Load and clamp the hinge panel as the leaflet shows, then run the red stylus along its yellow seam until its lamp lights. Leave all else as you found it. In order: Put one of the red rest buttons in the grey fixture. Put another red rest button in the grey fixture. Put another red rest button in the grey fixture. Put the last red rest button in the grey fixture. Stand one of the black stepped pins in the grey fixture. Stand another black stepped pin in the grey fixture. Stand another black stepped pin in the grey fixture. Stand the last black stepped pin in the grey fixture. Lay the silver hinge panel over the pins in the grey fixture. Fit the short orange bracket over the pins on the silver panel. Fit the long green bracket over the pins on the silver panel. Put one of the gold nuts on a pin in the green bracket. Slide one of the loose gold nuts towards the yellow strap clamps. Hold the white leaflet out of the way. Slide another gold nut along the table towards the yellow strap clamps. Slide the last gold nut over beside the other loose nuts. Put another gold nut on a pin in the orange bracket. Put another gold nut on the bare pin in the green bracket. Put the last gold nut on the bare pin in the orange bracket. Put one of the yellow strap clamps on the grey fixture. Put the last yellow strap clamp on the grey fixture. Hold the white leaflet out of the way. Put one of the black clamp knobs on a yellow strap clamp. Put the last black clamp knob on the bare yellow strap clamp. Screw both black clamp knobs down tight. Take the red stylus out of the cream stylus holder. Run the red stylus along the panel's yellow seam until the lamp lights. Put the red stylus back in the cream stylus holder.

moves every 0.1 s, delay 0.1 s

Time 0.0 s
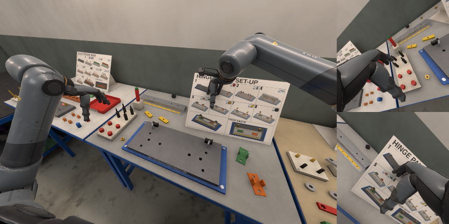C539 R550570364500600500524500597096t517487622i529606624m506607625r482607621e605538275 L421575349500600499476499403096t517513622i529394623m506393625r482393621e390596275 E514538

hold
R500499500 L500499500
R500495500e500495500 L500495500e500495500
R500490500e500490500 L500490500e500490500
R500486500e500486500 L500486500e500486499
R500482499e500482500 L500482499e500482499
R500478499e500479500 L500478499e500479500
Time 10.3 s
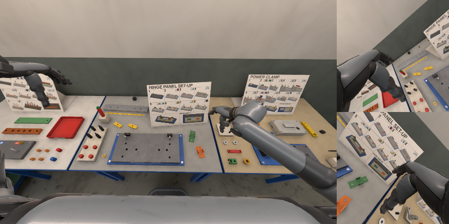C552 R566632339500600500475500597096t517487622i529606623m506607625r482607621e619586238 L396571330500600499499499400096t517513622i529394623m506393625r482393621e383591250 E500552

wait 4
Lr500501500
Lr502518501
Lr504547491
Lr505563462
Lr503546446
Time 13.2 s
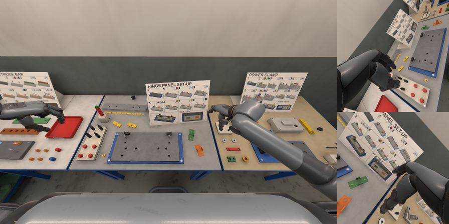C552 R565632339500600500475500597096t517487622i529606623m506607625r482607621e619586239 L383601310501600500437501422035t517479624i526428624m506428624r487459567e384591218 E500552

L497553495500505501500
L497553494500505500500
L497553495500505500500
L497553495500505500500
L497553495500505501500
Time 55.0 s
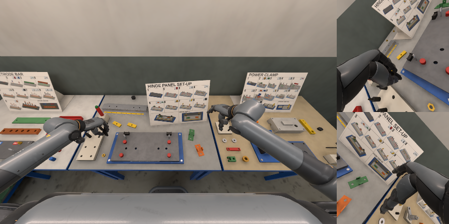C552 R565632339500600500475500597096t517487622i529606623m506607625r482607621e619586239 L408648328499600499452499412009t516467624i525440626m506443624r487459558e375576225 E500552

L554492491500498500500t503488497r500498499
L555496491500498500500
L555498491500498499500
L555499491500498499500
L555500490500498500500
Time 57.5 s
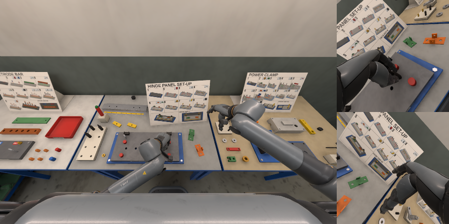C552 R565632339500600500475500597096t517487622i529606623m506607625r482607621e619586239 L495661312504600498465499406009t516467624i525440626m506443624r486457556e415620233 E500552

hold
L500505500
L500509500t501491497i499507497m500502499
L500508500t500497499i500503499m500501500
Lt500501500i500499500m500499500
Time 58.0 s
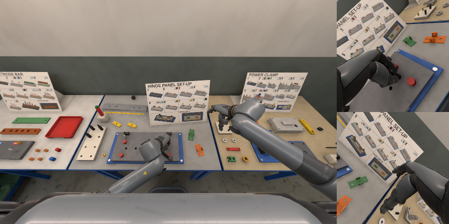C552 R565632339500600500475500597096t517487622i529606623m506607625r482607621e619586239 L495663312504600498465499406009t516467624i525440626m506443624r486457556e415620233 E500552

Lt500501500m500498500
Lt500502500i500498500m500497500
Lt500502500i500498500m500497500
L499499500t500505500i501493499m500494500r500501502
L500490499t501509500i501489499m500489500r500501505
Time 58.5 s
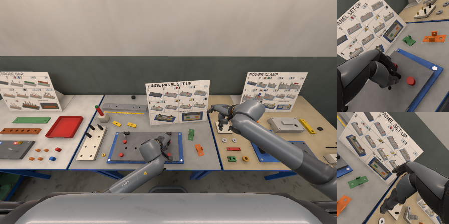C552 R565632339500600500475500597096t517487622i529606623m506607625r482607621e619586239 L495664312504600498465499406015t516470624i525438626m506441624r486457556e415620233 E500552

L500478499t501507499i501492499r500501505
L500464500t500504500r500501505
L499455501r500501505
L495450503i500501500r500501504
L487450506500500501500t500499500r500501503e498499517
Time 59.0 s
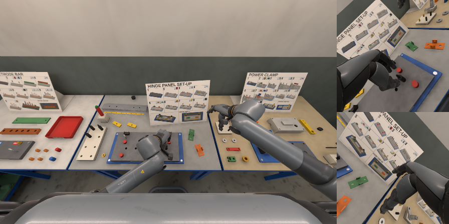C552 R565632339500600500475500597096t517487622i529606623m506607625r482607621e619586239 L495650312504600498465500406032t517478624i526428625m506430624r487459563e416620235 E500552

L473461511500502501500r500501502e487495514
L459474517500503501500e477490506
L451487520500504501500
L448496521500504500500
L447500520500504500500
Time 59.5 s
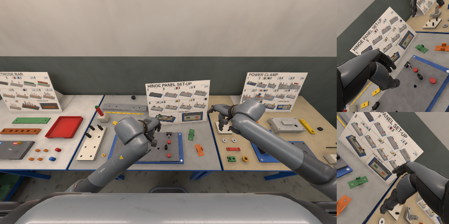C552 R565632339500600500475500597096t517487622i529606623m506607625r482607621e619586239 L479632319503600498461499408031t517477624i526429625m506430624r487460566e408616239 E500552

L447500519500504501500
L447500517501504501500
L447500516501504501500
L446500514500504501500
L445500513500504501500e485484492
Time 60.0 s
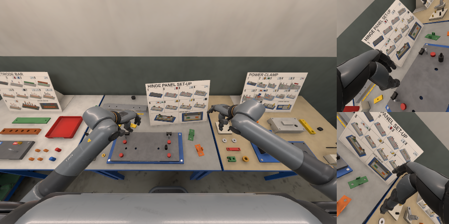C552 R565632339500600500475500597096t517487622i529606623m506607625r482607621e619586239 L450632329502600498454500411031t517477624i526429625m506430624r487460566e394606234 E500552

L445500512500504500500e488486493
L444500510500504500500e488486495
L444499509501504501500
L444500507500503501500
L444500505500503501500
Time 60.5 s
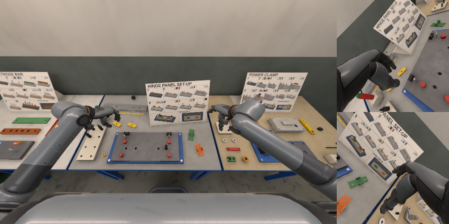C552 R565632339500600500475500597096t517487622i529606623m506607625r482607621e619586239 L420632335502600499447500415031t517477624i526429625m506430624r487460566e386598231 E500552

L444500504500504501500
L444500502500504501500
L444500501500504501500
L444501500500504501500
L444503499500504501500
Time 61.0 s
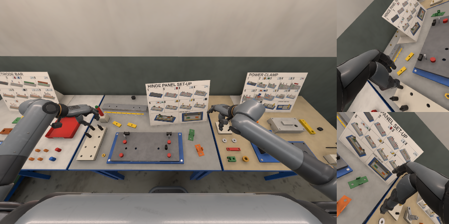C552 R565632339500600500475500597096t517487622i529606623m506607625r482607621e619586239 L390632337501600499441500419031t517477624i526429625m506430624r487460566e382592232 E500552

L447511498500504501500
L453522498500504501500
L466535498
L480542499
L492538500
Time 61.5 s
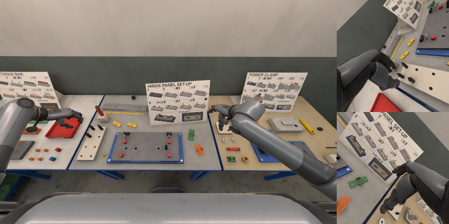C552 R565632339500600500475500597096t517487622i529606623m506607625r482607621e619586239 L365641336500600499435500424031t517477624i526429625m506430624r487460566e381590239 E500552

L498526500
L501514499
L501504499500500501500
hold
hold
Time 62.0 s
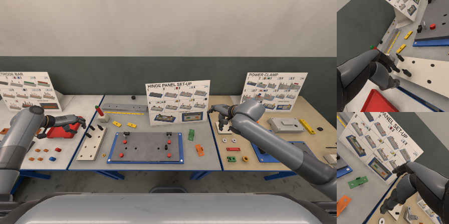C552 R565632339500600500475500597096t517487622i529606623m506607625r482607621e619586239 L363653336500600499435499424031t517477624i526429625m506430624r487460566e383594242 E500552

L508506496
L515513493501500499500
L515518493
L509520495
L505521498
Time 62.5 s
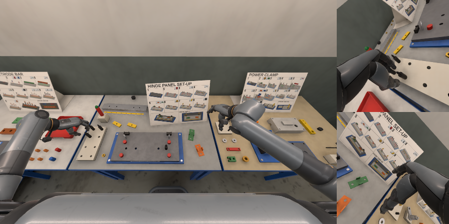C552 R565632339500600500475500597096t517487622i529606623m506607625r482607621e619586239 L367658334500600500435500424031t517477624i526429625m506430624r487460566e385596238 E500552

L502519500t500496500i500503500m500502501
L500512501500501500500t500494500i500505500m500504501
Lt500494500m500505500
L500500499t500495500i500505500m500506500
Lt500495500i500505500m500506500
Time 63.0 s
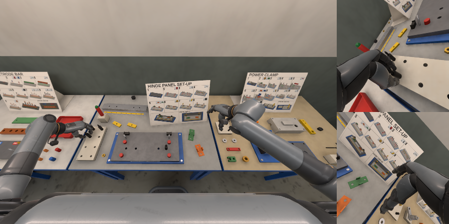C552 R565632339500600500475500597096t517487622i529606623m506607625r482607621e619586239 L368666333500600500435500424023t517472624i525434625m506433625r487460566e387599240 E500552

Lt500495500i500505500m500505500
Lt500494500i499505500m500506500
Lt500499500i500501500m500506500
Lm500506499
Lm500506499
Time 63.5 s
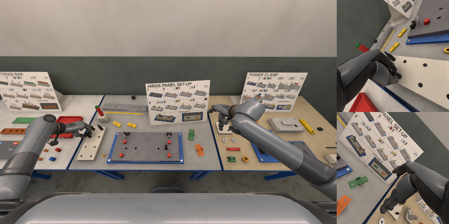C552 R565632339500600500475500597096t517487622i529606623m506607625r482607621e619586239 L368666333500600500435500424012t516468624i525438625m506442625r487460566e387599239 E500552

Lt501495499i500503499m500501499
Lt501491498i500505499m500501499r500500499
Lt501488497i500506499m500501499r500500497
L500498500t501490497m500502499
L500490500i499507498m500503499r500500497
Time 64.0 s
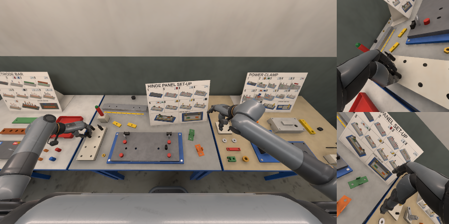C552 R565632339500600500475500597096t517487622i529606623m506607625r482607621e619586239 L368666333500600500435500424009t516466624i525438625m506444624r487460565e387599240 E500552

L502480500500499500500r500500497
L510476498500498500500r500500497
L521476496500496500500t501491497r500500497
L535479493500494500500t502489497i499508497r500500497
L547481491500492500500i499509497
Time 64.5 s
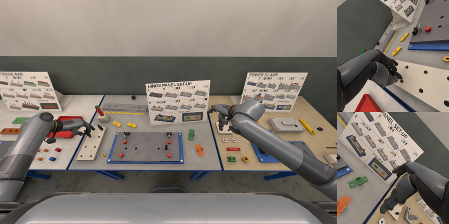C552 R565632339500600500475500597096t517487622i529606623m506607625r482607621e619586239 L373657332500600500437500422008t516466624i525438625m506445624r487460561e386597234 E500552

L553484490500491499500r500499498
L555487491500491499500
L555491491500491499500r500499499
L555495490500491499500
L555497490500491500500r500499499
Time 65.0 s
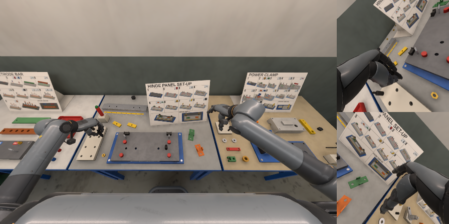C552 R565632339500600500475500597096t517487622i529606623m506607625r482607621e619586239 L400649327500600500451500413008t516466624i525438625m506445624r487459558e390599220 E500552

L555499490500491500500e523518488
L555500490500491500500e527520491
L555500490500491500500e529520493
L555499491500490500500
L555500490500490499500
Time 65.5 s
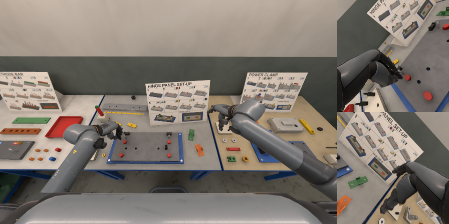C552 R565632339500600500475500597096t517487622i529606623m506607625r482607621e619586239 L429648322500600500466499406008t516466624i525438625m506446624r487458557e402608213 E500552

L554500490500490500500
L554500490500490500500
L554502491500490500500
L554505491500490500500
L552508491500491500500
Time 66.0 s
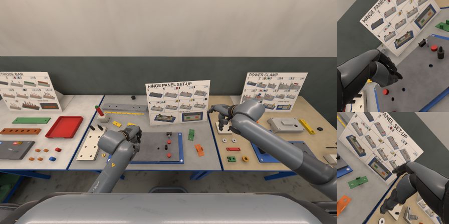C552 R565632339500600500475500597096t517487622i529606623m506607625r482607621e619586239 L458649317500600499485499401007t516466624i525438625m506446624r487458557e421618212 E500552

L548511492500493500500
L536511493500495500500e515504504
L524509495500496500500e500503508
L511506498e495502506
hold
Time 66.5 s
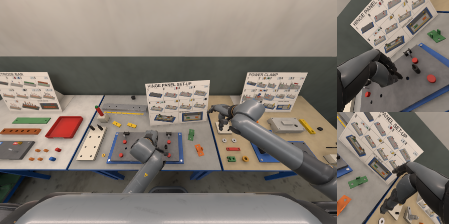C552 R565632339500600500475500597096t517487622i529606623m506607625r482607621e619586239 L480654313500600499498499400007t516466624i525438625m506446624r487458557e433621214 E500552

hold
hold
L502507497503499499500
L504515495505499499500
L504516495
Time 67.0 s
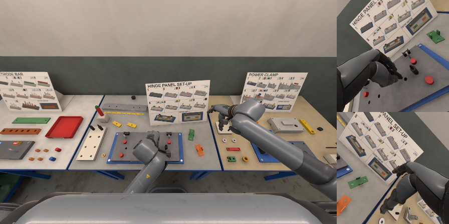C552 R565632339500600500475500597096t517487622i529606623m506607625r482607621e619586239 L481655312501600501499501400007t516466624i525438625m506446624r487458557e432621213 E500552

L502513497
L500507500
hold
L500500500
hold
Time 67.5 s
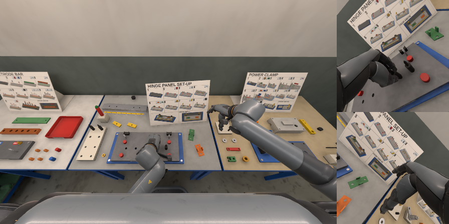C552 R565632339500600500475500597096t517487622i529606623m506607625r482607621e619586239 L482661311501600504500504400007t516466624i525438625m506446624r487458557e432620211 E500552

L500500499
L500504500
L500509500t502492498i499507498m500501500r500499500
L500508500t501497499i500502499r500499500
Lt500501500i500499500m500499500r500501500
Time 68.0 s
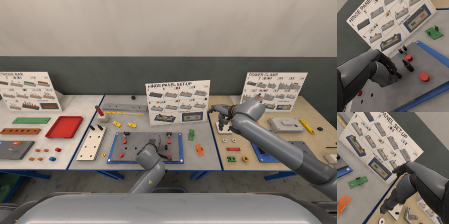C552 R565632339500600500475500597096t517487622i529606623m506607625r482607621e619586239 L483663311501600504499504400008t516466624i525438625m506446624r487458557e432620211 E500552

Li500499500m500498500r500501500
Lt500502500i500498500m500497500
Lt500503500i500498500m500497500
L500499500t500506500i500495500m500492500r500500502
L500489500t500510500i501491500m500484500r500501505
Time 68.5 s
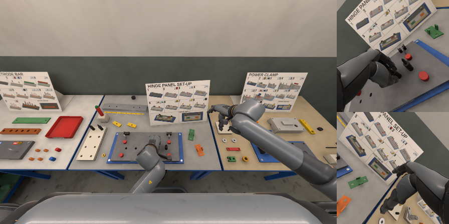C552 R565632339500600500475500597096t517487622i529606623m506607625r482607621e619586239 L483664311501600504500504400013t516468624i525435625m506443624r487458557e432620211 E500552

L499478501t501508500i501494499m500487500r500501505
L493468504i500498499m500493500r500501506
L485463510r500501505
L472471519500504501500i500501500e486503517
L461484527499507501500r500500502e475502522
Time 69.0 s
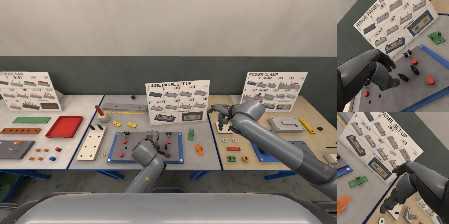C552 R565632339500600500475500597096t517487622i529606623m506607625r482607621e619586239 L479651313501600504499504400032t517477624i526428624m506429624r487460564e432621213 E500552

L454493531499508501500i500501500
L452497531500508500500r500500501
L451499529500508500500
L450500527499507501500
L449500525499507501500
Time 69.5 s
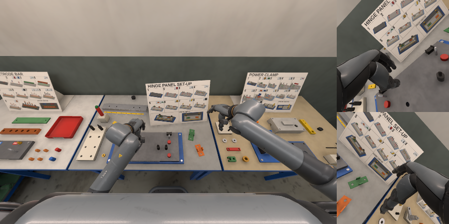C552 R565632339500600500475500597096t517487622i529606623m506607625r482607621e619586239 L456647328501600503485503401032t517478624i526429624m506429624r487460567e417619223 E500552

L448500523500507500500
L448500521500507500500
L447500518499507500500
L446499516499507500500
L445499514500507500500
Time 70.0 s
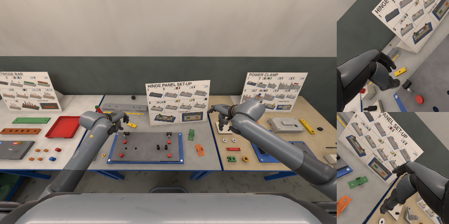C552 R565632339500600500475500597096t517487622i529606623m506607625r482607621e619586239 L429647341500600501471501404032t517478624i526429624m506429624r487460567e402612231 E500552

L445500512500507500500
L445500510499507501500
L444500508499507501500
L444500506500507500500e487486513
L446504505500508500500
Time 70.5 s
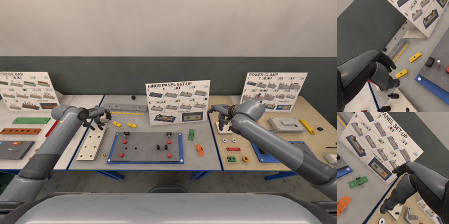C552 R565632339500600500475500597096t517487622i529606623m506607625r482607621e619586239 L399647347500600500459500409032t517478624i526429624m506429624r487460567e389602238 E500552

L453509504499507500500
L467513502499504501500
L482516501
L493511500
hold
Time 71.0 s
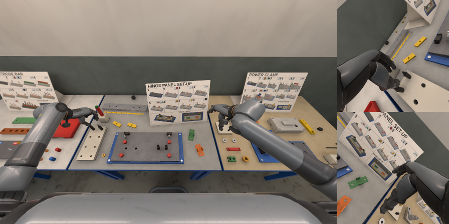C552 R565632339500600500475500597096t517487622i529606623m506607625r482607621e619586239 L378652349500600499450499413032t517478624i526429624m506429624r487460567e387598245 E500552

hold
hold
L509506497500501500500
L516513494501501499500
L514519495
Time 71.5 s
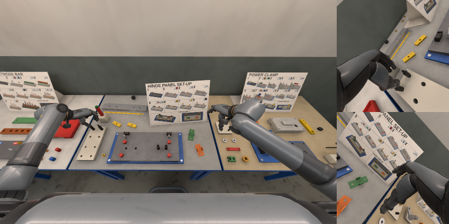C552 R565632339500600500475500597096t517487622i529606623m506607625r482607621e619586239 L379654348500600499450499414032t517478624i526429624m506429624r487460567e387599244 E500552

L508521497
L505521498
L501518499t500497500i500502500m500502500
L500511500t500495500i500504500m500504500
L500505500t500495500
